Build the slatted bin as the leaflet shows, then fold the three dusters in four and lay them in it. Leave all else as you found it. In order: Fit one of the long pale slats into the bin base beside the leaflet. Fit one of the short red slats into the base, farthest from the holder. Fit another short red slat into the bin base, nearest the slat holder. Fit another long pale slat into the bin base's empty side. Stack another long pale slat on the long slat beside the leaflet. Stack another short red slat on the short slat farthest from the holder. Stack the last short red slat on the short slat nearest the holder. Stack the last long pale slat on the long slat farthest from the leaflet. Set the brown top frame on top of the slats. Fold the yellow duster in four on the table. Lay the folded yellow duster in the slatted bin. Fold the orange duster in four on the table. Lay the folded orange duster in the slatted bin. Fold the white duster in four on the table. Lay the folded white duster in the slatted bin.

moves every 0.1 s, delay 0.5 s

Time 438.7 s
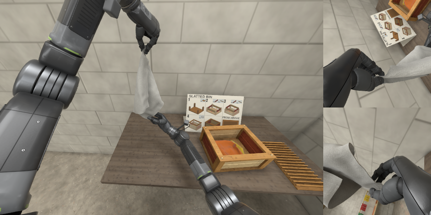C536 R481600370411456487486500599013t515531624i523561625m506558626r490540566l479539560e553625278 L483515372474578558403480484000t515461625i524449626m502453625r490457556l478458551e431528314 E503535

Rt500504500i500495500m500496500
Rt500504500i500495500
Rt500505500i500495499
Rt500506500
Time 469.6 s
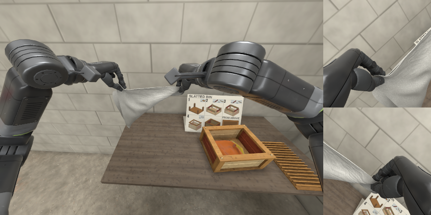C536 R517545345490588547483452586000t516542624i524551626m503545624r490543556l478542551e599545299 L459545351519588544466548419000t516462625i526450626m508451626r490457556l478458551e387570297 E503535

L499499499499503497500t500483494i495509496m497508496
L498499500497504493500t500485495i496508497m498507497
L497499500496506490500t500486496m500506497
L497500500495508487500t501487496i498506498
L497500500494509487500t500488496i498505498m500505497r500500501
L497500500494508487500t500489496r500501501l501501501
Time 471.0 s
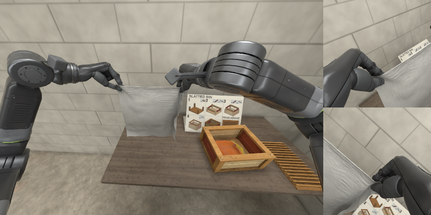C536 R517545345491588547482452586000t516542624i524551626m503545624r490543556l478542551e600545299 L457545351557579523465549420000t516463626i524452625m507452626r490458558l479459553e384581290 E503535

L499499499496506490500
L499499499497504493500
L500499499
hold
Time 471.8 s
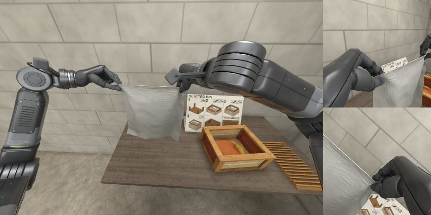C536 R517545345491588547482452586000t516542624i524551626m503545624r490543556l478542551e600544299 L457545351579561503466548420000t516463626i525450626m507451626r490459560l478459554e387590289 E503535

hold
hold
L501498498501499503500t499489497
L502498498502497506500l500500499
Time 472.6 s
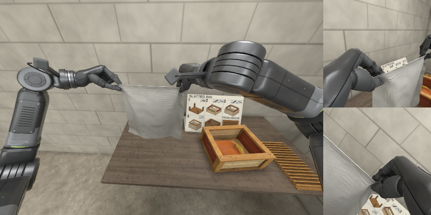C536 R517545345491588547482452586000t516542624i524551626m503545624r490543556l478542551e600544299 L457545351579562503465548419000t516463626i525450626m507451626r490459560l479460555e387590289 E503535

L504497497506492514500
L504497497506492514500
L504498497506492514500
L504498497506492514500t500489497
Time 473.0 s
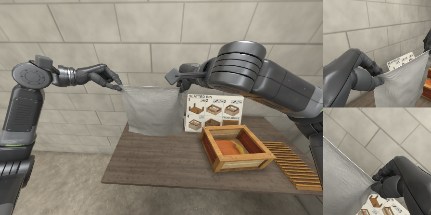C536 R517545345491588547482452586000t516542624i524551626m503545624r490543556l478542551e600544299 L457545351568572514465548420000t516463626i525450626m507451626r490458559l479460554e385585289 E503535

L505498497506492514500
L505498497505492513500
L504498497505493511500
L503498497504495508500
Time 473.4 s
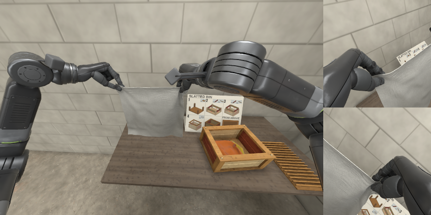C536 R517545345491588547482452586000t516542624i524551626m503545624r490543556l478542551e600545299 L457545351550582527465548419000t516463626i525451625m507451626r490458559l479460554e383578291 E503535

hold
L501499498500499502500
hold
hold
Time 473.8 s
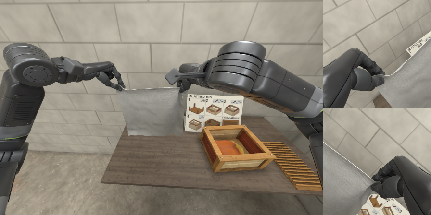C536 R517545345491588547482452586000t516542624i524551626m503545624r490543556l478542551e600545299 L458545351532587538465548419000t516462626i525451626m507451626r490458559l479460554e384573294 E503535

hold
hold
Lt500484495i497507497m499508496
Lt501477491i496510495m498511494r500500499l500500499
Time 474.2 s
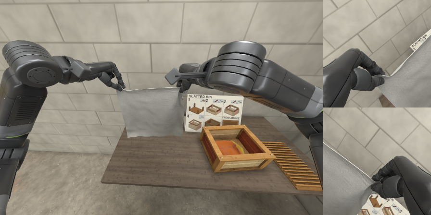C536 R517545345491588547482452586000t516542624i524551626m503545624r490543556l478542551e600545299 L458545351527588540465548419000t516462626i525451626m507451626r490458559l479460554e385571295 E503535

Lt501475490i495512495m498512493r500500498l500499498
hold
Lr499499498l500499498
hold
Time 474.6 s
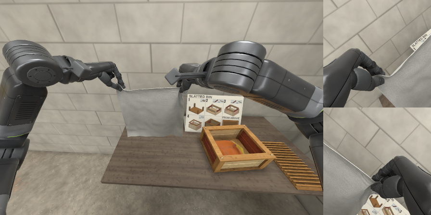C536 R517545345491588547482452586000t516542624i524551626m503545624r490543556l478542551e600545299 L458545351528588540465548419000t516462626i525451626m507451626r490458559l479460554e385571295 E503535

hold
hold
hold
hold
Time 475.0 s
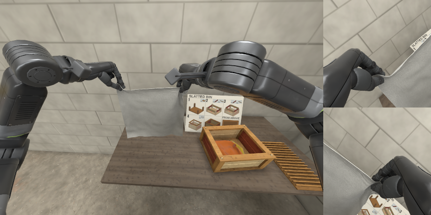C536 R517545345491588547482452586000t516542624i524551626m503545624r490543556l478542551e600545299 L458545351528588540465548419000t516461625i525451625m506453626r490458557l478459552e385571295 E503535

hold
hold
hold
hold
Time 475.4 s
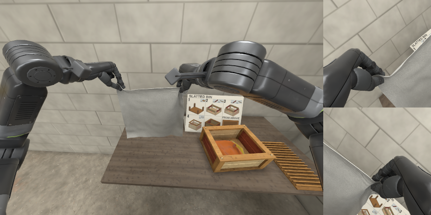C536 R517545345491588547482452586000t516542624i524551626m503545624r490543556l478542551e600545299 L458545351528588540465548419000t516461625i525451625m506453626r489457556l478458551e385571295 E503535

hold
hold
hold
hold
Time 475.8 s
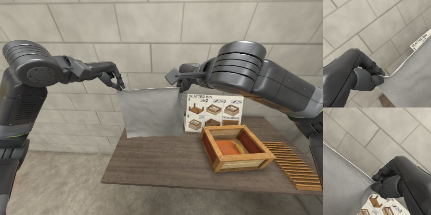C536 R517545345491588547482452586000t516542624i524551626m503545624r490543556l478542551e600545299 L458545351528588540465548419000t516461625i525451625m506453626r489457556l478458551e385571295 E503535

hold
hold
R501500499 L501500499
R501505499e496513504 L501504499e500507501
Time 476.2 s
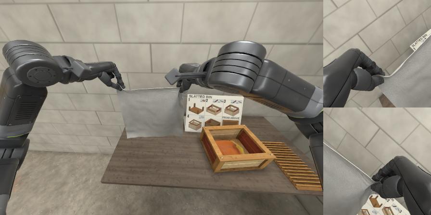C536 R517545345491588547482452586000t516542624i524551626m503545624r490543556l478542551e600545299 L458545351528588540465548419000t516461625i525451625m506453626r489457556l478458551e385571295 E503535

R501511499e493524507 L501511499e501514502
R500518499e492533509 L501518499e501521502
R501522499e493535508 L501522499e499523500
R500526499e494535508 L501525499e498524499
R501524499500501500500e495532507 L500524499e499524501
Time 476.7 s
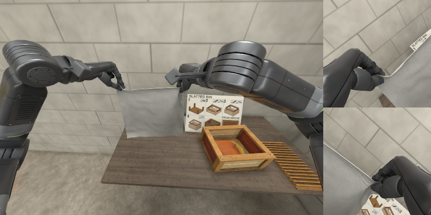C536 R517545345491588547482452586000t516542624i524551626m503545624r490543556l478542551e600545299 L458545351528588540465548419000t516461625i525451625m506453626r489457556l478458551e385572295 E503535

R501521499e495529507 L501522499e500524503
R501521499e495529507 L501520499e500523504
R501520499e496528507 L501519499e500522505
R501523499e496530508 L500522499e500524504
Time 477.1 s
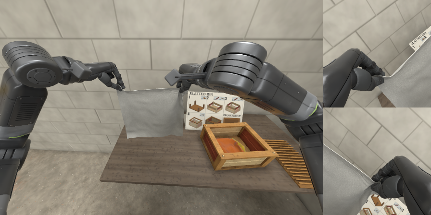C537 R517546344491588547482452586000t516542624i524551626m503545624r490543556l478542551e597553301 L458546350528588540465548419000t516461625i525451625m506453626r489457556l478458551e385574294 E503535

R501522499e495529508 L501522499e500524505
R501522500e495529509 L501522499e500523505
R500523499e495530509 L501522499e499524505
R501523499e495530509 L500523499e499524505
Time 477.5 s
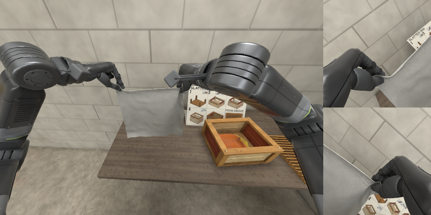C538 R517547342491588547483452586000t516542624i524551626m503545624r490543556l478542551e595555302 L458547348528588540465548419000t516461625i525451625m506453626r489457556l478458551e385574292 E503535

R501522499e494529510 L501522499e500523506
R501521499499500500500e494529511 L501521499e500523507
R500521498e493528511 L501521499e500523507
R501520498500500500500e493528511 L501520498e499522507
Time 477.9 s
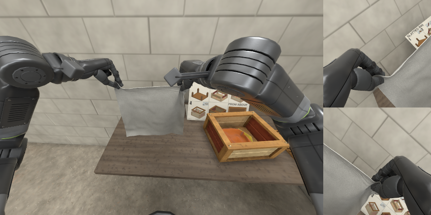C539 R517546338491588547483452586000t516542624i524551626m503545624r490543556l478542551e593555301 L458546344528588540465548419000t516461625i525451625m506453626r489457556l478458551e384572290 E503535

R501519498e492528512 L501520497e499522507
R501517498e491527513 L501517497e500520509
R500512497e489522514 L500511498e501516512
R500506497501500500500e490515510 L501505497e501509509
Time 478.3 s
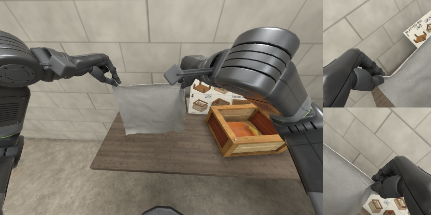C542 R516545333491588546483453587000t516542624i524551626m503545624r490543556l478542551e590558300 L457544339527588540465547419000t516461625i525451625m506453626r489457556l478458551e384573288 E503535

R501500497e494507505 L501500497
hold
hold
hold
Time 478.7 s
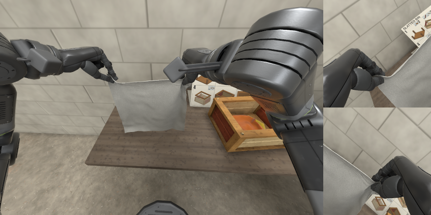C544 R516542327491588546483453586000t516542624i524551626m503545624r490543556l478542551e586558300 L457542333527588540466548419000t516461625i525451625m506453626r489457556l478458551e383570285 E503535

hold
hold
hold
hold
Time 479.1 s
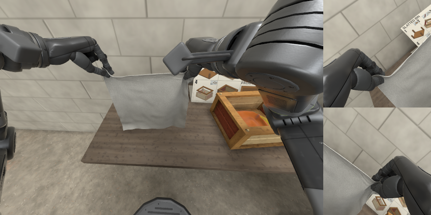C545 R516539324491588547483452586000t516542624i524551626m503545624r490543556l478542551e584556299 L457539330528587540466548419000t516461625i525451625m506453626r489457556l478458551e383567285 E503535

hold
hold
R500503499500501498500 L501503499501500501500
R500508498501502496500e504495499 L500508499
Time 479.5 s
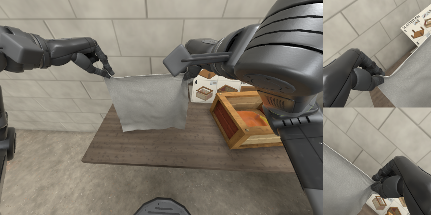C545 R516539325491588547483452586000t516542624i524551626m503545624r490543556l478542551e585556299 L457539331528588540465548419000t516461625i525451625m506453626r489457556l478458551e383567284 E503535

R500514499501503494500e508490497 L500514500501499502500
R501518500502504492500e510487496 L500518501501498502500
R502518505501504493500e510488495 L501519505501498502500
R502517509501503495500e512490494 L501517509501499502500
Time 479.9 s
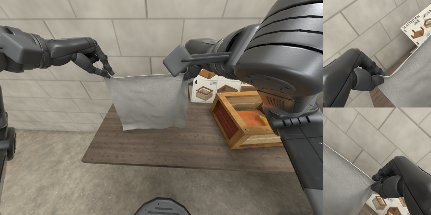C545 R516539325491588547483452586000t516542624i524551626m503545624r490543556l478542551e584556299 L457539331528588540465548419000t516461625i525451625m506453626r489457556l478458551e383567284 E503535

R503515513e514493493 L502514513
R503514515e516494492 L503513516
R503512517e514494492 L503512517
R503510517 L502510518
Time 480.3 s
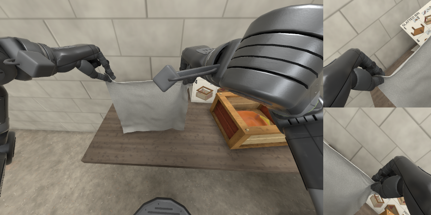C545 R516545325502587549482452586000t516542624i524551626m503545624r490543556l478542551e587551298 L457545331525587542466548419000t516461625i525451625m506453626r489457556l478458551e382571282 E503535

R503509517 L502509517
R503508518 L502508518
R503508519 L503507519
R503507519 L503507519
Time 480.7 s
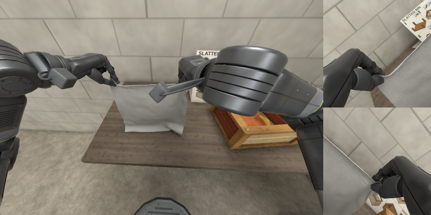C545 R517551331505587549483452586000t516542624i524551626m503545624r490543556l478542551e593548295 L457551337523588542465548419000t516461625i525451625m506453626r489457556l478458551e382575281 E503535

R503506518 L503506519
R502506518 L502506519
R502506519 L502506519
R502506519 L502506519
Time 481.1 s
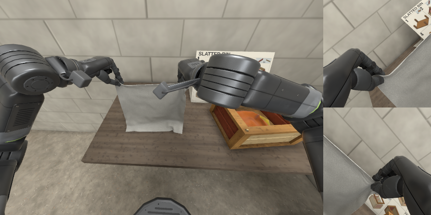C545 R518555338505587549483453586000t516542624i524551626m503545624r490543556l478542551e595551294 L458555345523588542465548419000t516461625i525451625m506453626r489457556l478458551e384578282 E503535

R503507519 L503506519
R503508519 L503507519
R503508518 L503508518
R503509517 L502509517
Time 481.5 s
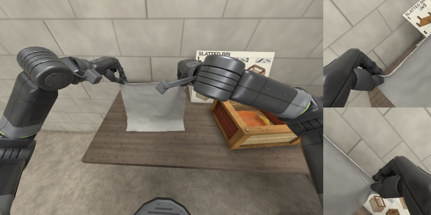C545 R518558346505587549483453586000t516542624i524551626m503545624r490543556l478542551e595554294 L459558353523588542465548419000t516461625i525451625m506453626r489457556l478458551e387580284 E503535

R502510516 L502510516
R502511517 L502511516
R502512516 L502512516
R502513515 L502512516
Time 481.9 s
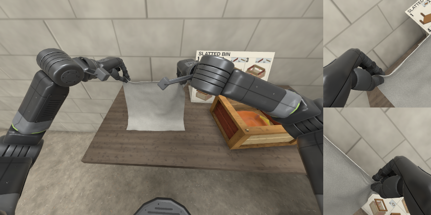C545 R519562354505587549483453586000t516542624i524551626m503545624r490543556l478542551e595557294 L460561360524588542465548419000t516461625i525451625m506453626r489457556l478458551e390581286 E503535

R503513515 L502512515
R503512516 L502512515
R502513515 L502513515
R502512515 L502512515
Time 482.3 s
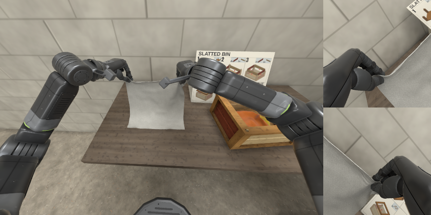C545 R520566361505587549483453586000t516542624i524551626m503545624r490543556l478542551e594560294 L460566367523588542465548419000t516461625i525451625m506453626r489457556l478458551e393583288 E503535

R502510512 L502510512
R502507509 L501506509
R501503504 L501503504
hold
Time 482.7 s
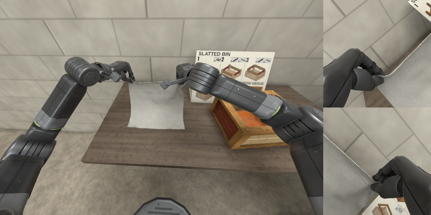C545 R521572368505587549483453586000t516542624i524551626m503545624r490543556l478542551e593563294 L461571374523588542465548419000t516461625i525451625m506453626r489457556l478458551e395585289 E503535

hold
hold
hold
hold
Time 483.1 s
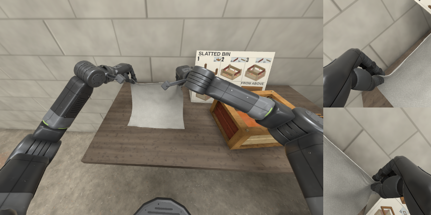C545 R521576372505587549483453586000t516542624i524551626m503545624r490543556l478542551e593565294 L461575379523588542465548419000t516461625i525451625m506453626r489457556l478458551e397586289 E503535

Re502491500
Re505479500
Re506469500
Re505468499
Re503467498
Re501468498
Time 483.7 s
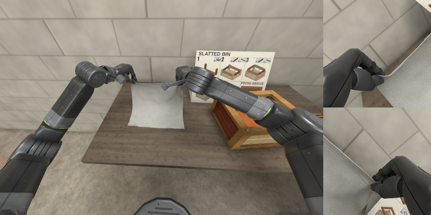C545 R521576373505587549483452586000t516542624i524551626m503545624r490543556l478542551e593564294 L461576379523588542465548419000t516461625i525451625m506453626r489457556l478458551e397587289 E503535

Re499469498
hold
hold
hold
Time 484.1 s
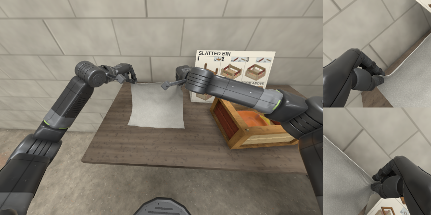C545 R521576373505587549483452586000t516542624i524551626m503545624r490543556l478542551e595552293 L461575379523588542465548419000t516461625i525451625m506453626r489457556l478458551e397586289 E503535

hold
hold
hold
R501503500 L501503500
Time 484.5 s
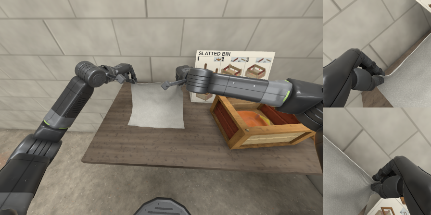C545 R521576373505587549483452586000t516542624i524551626m503545624r490543556l478542551e595544293 L461575379523588542465548419000t516461625i525451625m506453626r489457556l478458551e397586289 E503535

R501508501e499502501 L501508500500499500500
R502514502 L501514501
R502517503500499500500 L501518502
R502520503 L501521502500499500500
R502521504 L502521502
R502521503501499500500 L501521501500499500500
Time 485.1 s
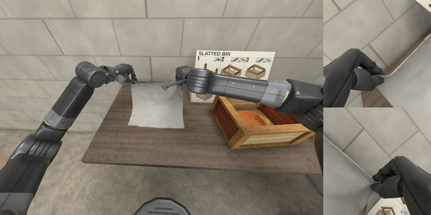C545 R521577373505587549483452586000t516542624i524551626m503545624r490543556l478542551e595544293 L462577379523588542466548419000t516461625i525451625m506453626r489457556l478458551e397587289 E503535

R502521502 L501520500500499500500
R501519496e500509500 L500519495
R500515490 L500516489
R499511483 L498512483
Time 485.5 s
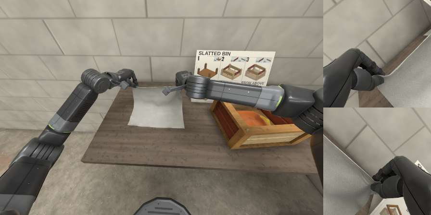C545 R522585374505587549482453586000t516542624i524551626m503545624r490543556l478542551e595548293 L462585380523588542467548419000t516461625i525451625m506453625r489457556l478458551e398591287 E503535

R499509479 L498509480
R499505478 L498505479
R499504478 L498504478
R499504478 L499503477e488502486
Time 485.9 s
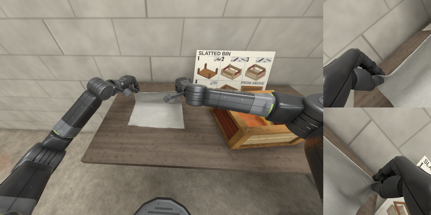C545 R522593374504587550481452586000t516542624i524551626m503545624r490543556l478542551e595553293 L462593379523588542467548418000t516461625i525451625m506453625r489457556l478458551e397595284 E503535

R499505478 L498504477
R498505478e503502498 L498505478501500500500
R498506479501500499500e502503499 L498506479
R499505483e502503499 L499506482501500500500
